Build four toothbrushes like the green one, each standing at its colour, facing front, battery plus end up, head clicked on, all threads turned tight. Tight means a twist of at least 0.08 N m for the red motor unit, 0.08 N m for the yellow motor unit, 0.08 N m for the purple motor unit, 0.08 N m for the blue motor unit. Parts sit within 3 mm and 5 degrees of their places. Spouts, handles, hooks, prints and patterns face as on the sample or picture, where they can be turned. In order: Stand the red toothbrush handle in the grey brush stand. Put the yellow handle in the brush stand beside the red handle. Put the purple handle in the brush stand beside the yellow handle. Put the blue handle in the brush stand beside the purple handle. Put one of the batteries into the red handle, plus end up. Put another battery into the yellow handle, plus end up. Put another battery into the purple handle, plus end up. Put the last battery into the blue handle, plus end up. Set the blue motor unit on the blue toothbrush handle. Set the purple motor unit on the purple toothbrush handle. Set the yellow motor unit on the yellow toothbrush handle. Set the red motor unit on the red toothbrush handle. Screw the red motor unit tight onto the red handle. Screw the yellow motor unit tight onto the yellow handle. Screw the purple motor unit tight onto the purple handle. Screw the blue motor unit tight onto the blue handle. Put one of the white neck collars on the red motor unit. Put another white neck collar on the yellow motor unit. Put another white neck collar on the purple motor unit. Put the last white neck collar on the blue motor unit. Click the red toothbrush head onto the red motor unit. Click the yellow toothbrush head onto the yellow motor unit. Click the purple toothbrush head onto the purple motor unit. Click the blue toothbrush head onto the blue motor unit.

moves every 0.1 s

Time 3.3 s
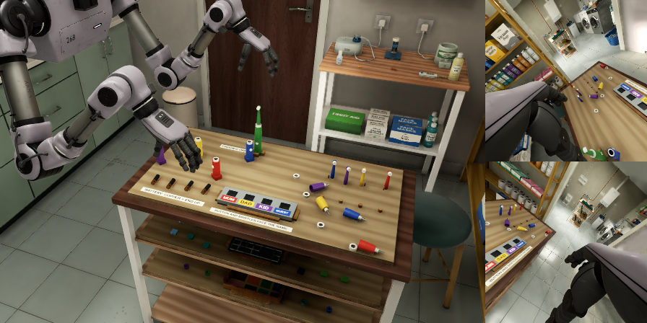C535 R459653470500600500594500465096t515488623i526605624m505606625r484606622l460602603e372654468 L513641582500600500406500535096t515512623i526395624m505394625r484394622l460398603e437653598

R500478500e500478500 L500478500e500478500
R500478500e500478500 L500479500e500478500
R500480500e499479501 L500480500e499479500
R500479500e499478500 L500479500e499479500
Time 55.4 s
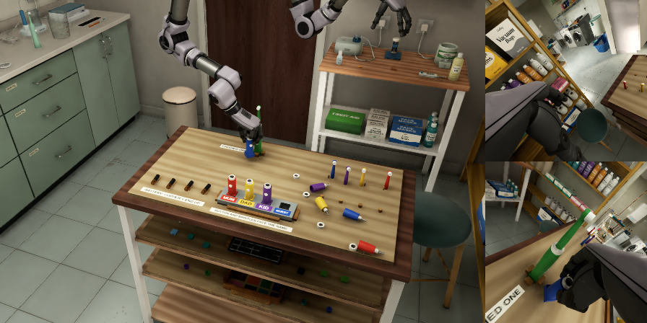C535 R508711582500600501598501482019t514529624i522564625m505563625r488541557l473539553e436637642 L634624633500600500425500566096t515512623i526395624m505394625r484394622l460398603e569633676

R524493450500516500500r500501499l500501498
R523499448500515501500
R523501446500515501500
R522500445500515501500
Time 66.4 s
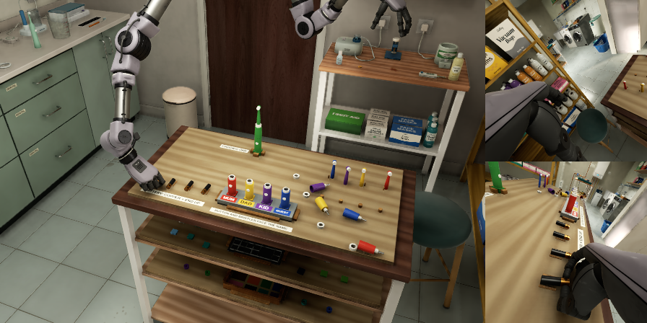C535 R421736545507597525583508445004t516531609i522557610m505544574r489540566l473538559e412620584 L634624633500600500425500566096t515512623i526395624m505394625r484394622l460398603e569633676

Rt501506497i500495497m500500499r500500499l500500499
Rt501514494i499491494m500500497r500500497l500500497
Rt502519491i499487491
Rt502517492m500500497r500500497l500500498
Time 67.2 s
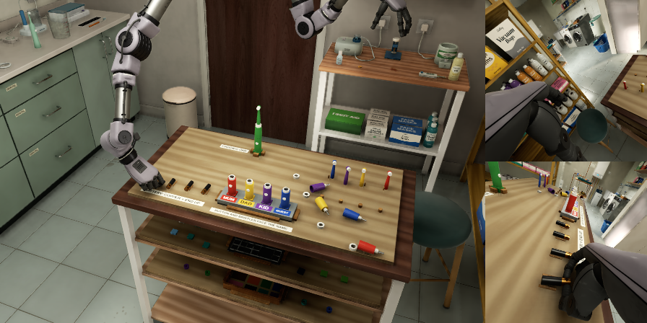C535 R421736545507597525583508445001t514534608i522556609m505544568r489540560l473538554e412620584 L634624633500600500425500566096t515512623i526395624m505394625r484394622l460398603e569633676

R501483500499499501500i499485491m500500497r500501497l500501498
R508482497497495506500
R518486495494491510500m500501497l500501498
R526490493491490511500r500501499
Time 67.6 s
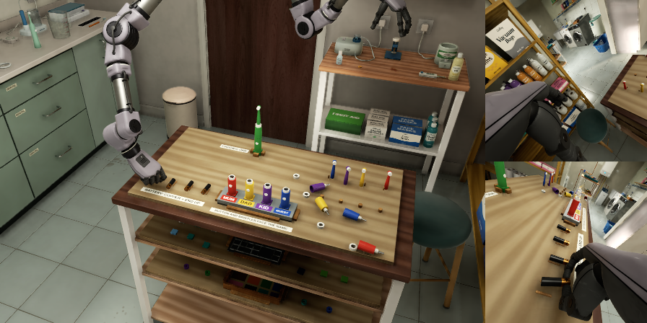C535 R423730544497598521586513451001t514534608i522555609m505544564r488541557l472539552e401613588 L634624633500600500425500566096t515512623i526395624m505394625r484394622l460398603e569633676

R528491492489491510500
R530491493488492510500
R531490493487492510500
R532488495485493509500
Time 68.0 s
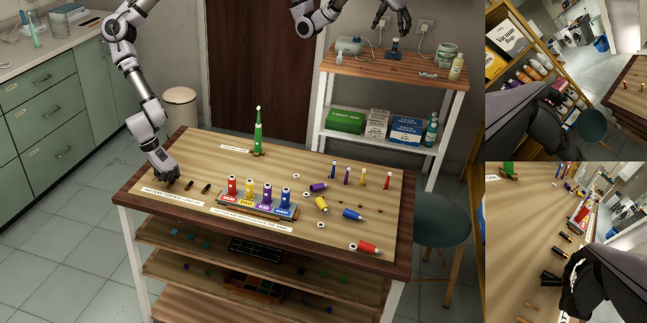C535 R434726540482598504589519459001t514534608i522555609m505545563r488542556l472540551e399614596 L634624633500600500425500566096t515512623i526395624m505394625r484394622l460398603e569633676

R533486497483495508500
R532483501481496506500
R531480504481497505500
R530478506480498503500
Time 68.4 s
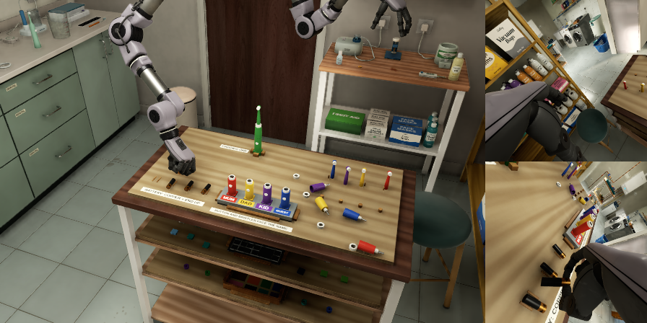C535 R447719539473594479590517460001t514534608i522555609m505545563r488542556l472540551e401619609 L634624633500600500425500566096t515512623i526395624m505394625r484394622l460398603e569633676

R529478507480500501500
R526479508481500500500
R523480507482500499500
R523480506482500498500
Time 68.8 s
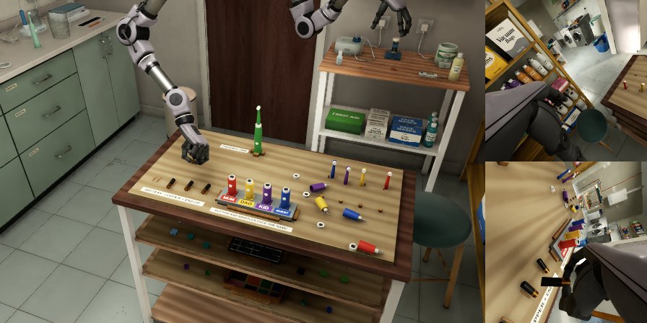C535 R459709541473585455590506457001t514534608i522555609m505545563r488542556l472540551e404622621 L634624633500600500425500566096t515512623i526395624m505394625r484394622l460398603e569633676

R523482506482500497500
R523483504482500496500
R523484501481500496500
R523487497481499495500
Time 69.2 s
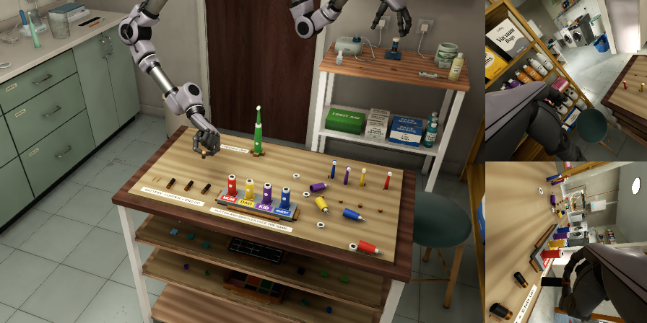C535 R468701542476572435590491457001t514534608i522555609m505545563r488542556l472540551e405623624 L634624633500600500425500566096t515512623i526395624m505394625r484394622l460398603e569633676

R525488493481499495500
R524491489482498496500
R525495485482497497500t506516492r500501499
R525499479481496498500
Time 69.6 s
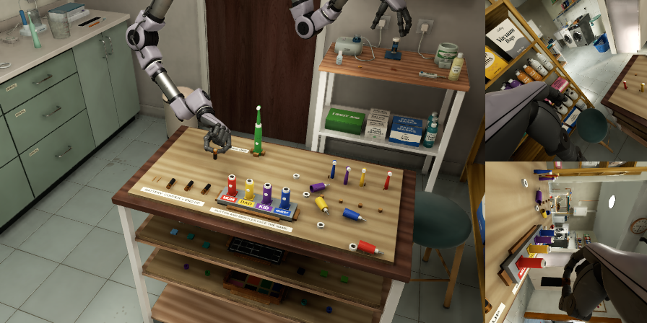C535 R479697537482553417590475464001t514534608i522555609m505545563r488542556l472540551e412629622 L634624633500600500425500566096t515512623i526395624m505394625r484394622l460398603e569633676

R526503474481495499500
R525506473483494500500
R522507475486494502500
R517507482490495503500
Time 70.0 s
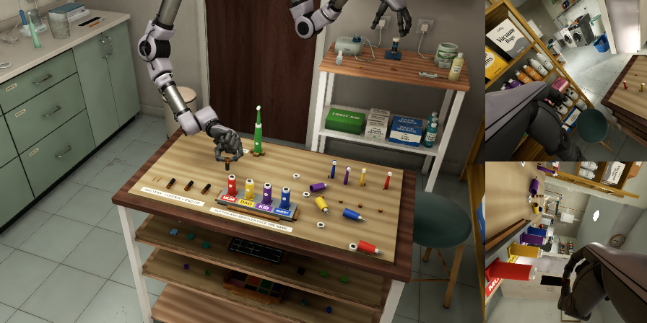C535 R489698526488531406592468478001t515534608i522555609m505545563r488543555l472540551e423635613 L634624633500600500425500566096t515512623i526395624m505394625r484394622l460398603e569633676

R509505491494497502500
R503502497
hold
hold
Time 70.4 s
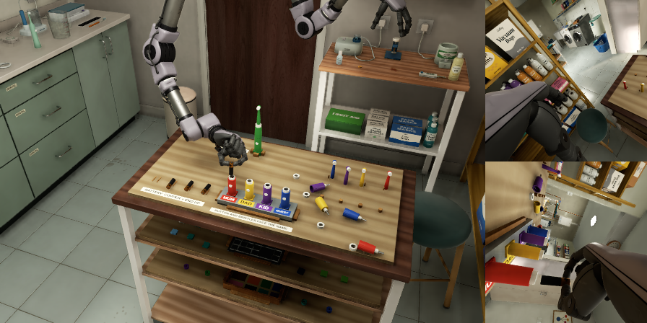C535 R491699524490526404593468482001t515534608i522555609m505545563r488543555l472540551e427637610 L634624633500600500425500566096t515512623i526395624m505394625r484394622l460398603e569633676

hold
R500500500
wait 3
R500501500499500499500
R500504500496500497500
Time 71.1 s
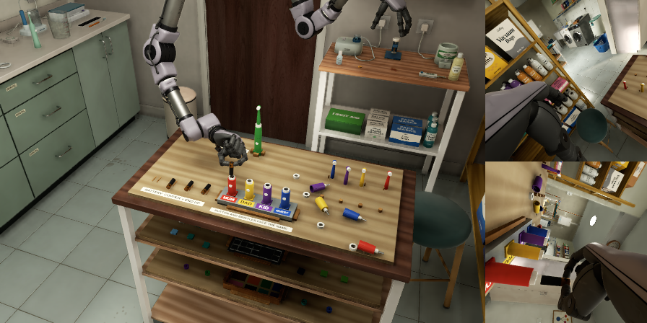C535 R492699523491525404593467482001t515534608i522555609m505545563r488543555l472540551e427637610 L634624633500600500425500566096t515512623i526395624m505394625r484394622l460398603e569633676

R500506501496500496500
R500506501
R500505500499500499500
R500506499
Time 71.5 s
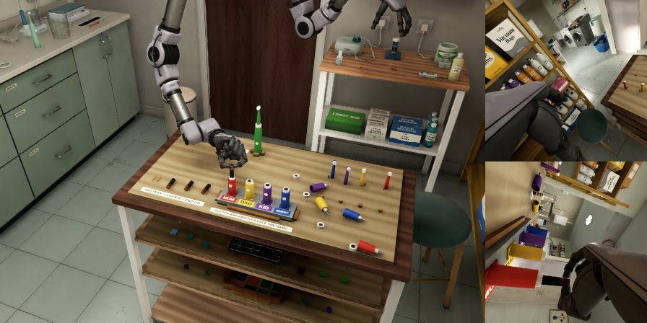C535 R492701524492522403592464484001t515534608i522555609m505545563r488543555l472540551e430638609 L634624633500600500425500566096t515512623i526395624m505394625r484394622l460398603e569633676

R500507500
R500506500
R500506500
R500506500
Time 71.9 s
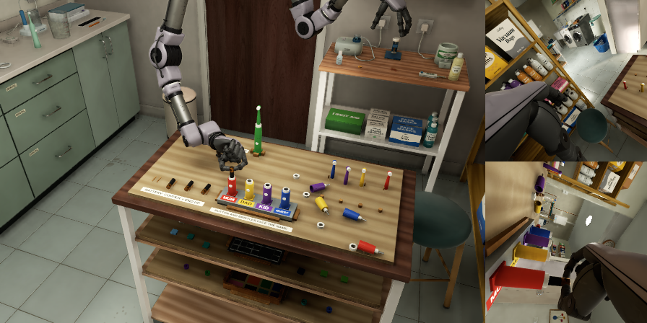C535 R492704524492522403592464484001t515534608i522555609m505545563r488543555l472540551e433639608 L634624633500600500425500566096t515512623i526395624m505394625r484394622l460398603e569633676

R500506500
R500506500
R500506500
R500506500
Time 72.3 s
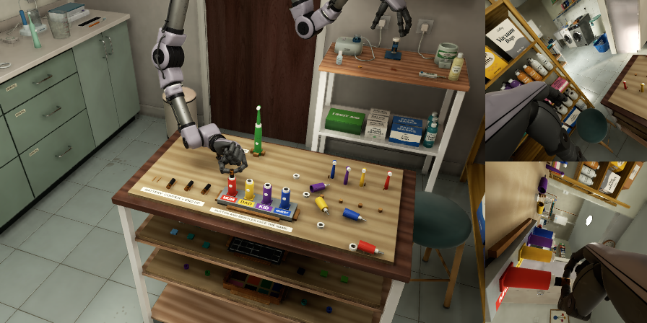C535 R492706524492522403592464484001t515534608i522555609m505545563r488543555l472540551e435640607 L634624633500600500425500566096t515512623i526395624m505394625r484394622l460398603e569633676

R500506500
R500506500
R500506500
R500506499
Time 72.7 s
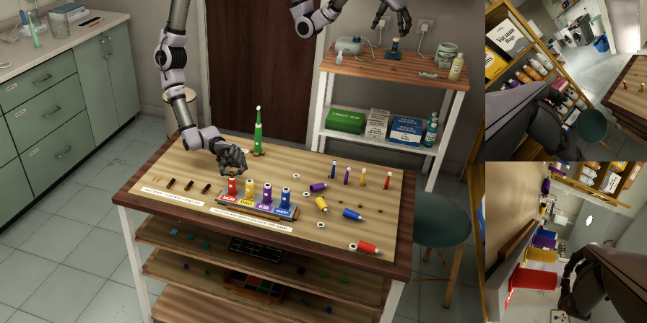C535 R492709524492522403592464484001t515534608i522555609m505545563r488543555l472540551e437640606 L634624633500600500425500566096t515512623i526395624m505394625r484394622l460398603e569633676

R500506500
R500505500
R500503500
R500502500
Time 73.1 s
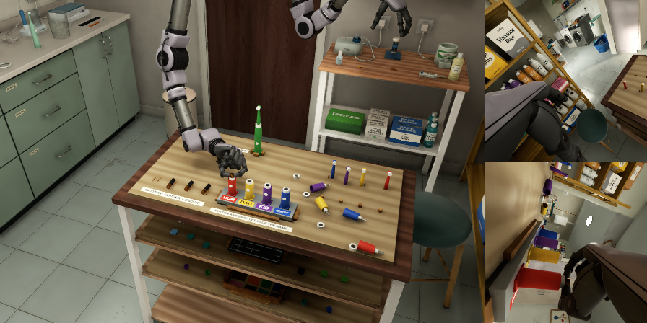C535 R492710523492522403592464484001t515534608i522555609m505545563r488543555l472540551e439640605 L634624633500600500425500566096t515512623i526395624m505394625r484394622l460398603e569633676

R500500501
hold
hold
hold
hold
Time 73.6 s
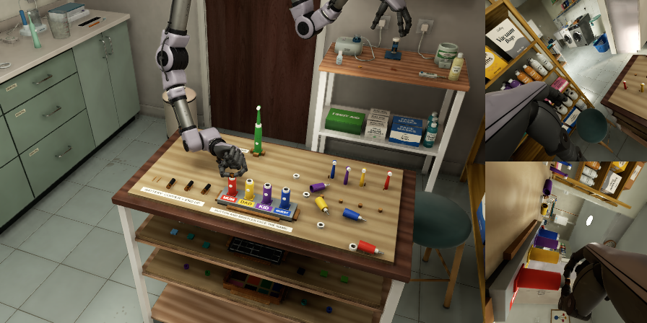C535 R492710524492522403592464484001t515534608i522556609m505545563r488543555l472540551e439640605 L634624633500600500425500566096t515512623i526395624m505394625r484394622l460398603e569633676

hold
R500500500t503510496i499491495
R500499500t501502499i500498499
Rt500499500i500501500
hold
Rt500500499
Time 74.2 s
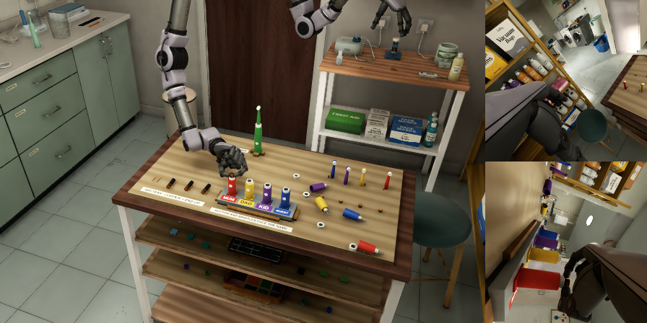C535 R492710524492522403592464484004t514532608i522557609m505545563r488543555l472540551e438640605 L634624633500600500425500566096t515512623i526395624m505394625r484394622l460398603e569633676

Rt500499500i500500499
Rt500496500i500504500
Rt501494500i501508500m500499505r500498504l500499503
Ri501508500m500500506r500499505l501498505
